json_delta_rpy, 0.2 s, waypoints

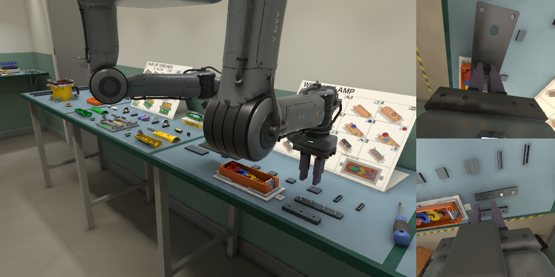R 339 -207 882, 0 0 -100, -1 -100 0, 26. L 344 89 884, 0 1 -100, 100 0 0, 15. Base. Camera -362 -514 1245, 67 66 -34, 70 -71 0

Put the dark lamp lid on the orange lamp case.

{"right": {"position": {"x": -0.1, "y": 0.3, "z": 0.0}, "rotation": {"roll": -0.1, "pitch": -0.1, "yaw": 0.0}}, "left": {"position": {"x": -11.7, "y": -46.5, "z": 0.0}, "rotation": {"roll": -0.2, "pitch": 0.0, "yaw": -0.1}, "grip": 0.00}}
